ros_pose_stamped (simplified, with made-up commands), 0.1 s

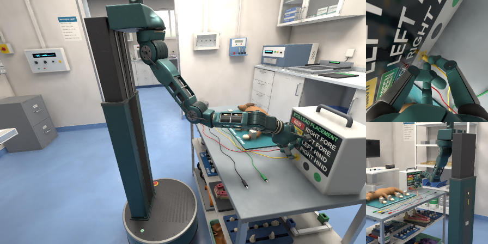R 681 -201 63, 49 3 -87, -87 -5 -49, 17, tips 0 29 106, 9 5 155, -9 5 155. Base. Camera 266 -830 518, -8 91 -42, 100 6 -5
pose: {position: {x: 0.6812, y: -0.2007, z: 0.0632}, orientation: {x: -0.705, y: 0.663, z: -0.172, w: 0.184}}
gripper: {position: 0.0173}
thumb: {thumb_x: 0.0000, thumb_y: 0.0293, thumb_z: 0.1056}
index: {index_x: 0.0092, index_y: 0.0053, index_z: 0.1546}
middle: {middle_x: -0.0095, middle_y: 0.0055, middle_z: 0.1551}
base: {forward: 0.0000, left: 0.0000, turn_left: 0.000}

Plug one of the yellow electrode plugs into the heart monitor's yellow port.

pose: {position: {x: 0.6829, y: -0.2007, z: 0.0629}, orientation: {x: -0.704, y: 0.663, z: -0.173, w: 0.185}}
gripper: {position: 0.0140}
index: {index_x: -0.0073, index_y: -0.0043, index_z: 0.1445}
middle: {middle_x: 0.0066, middle_y: -0.0034, middle_z: 0.1456}
base: {forward: 0.0002, left: 0.0000, turn_left: 0.000}
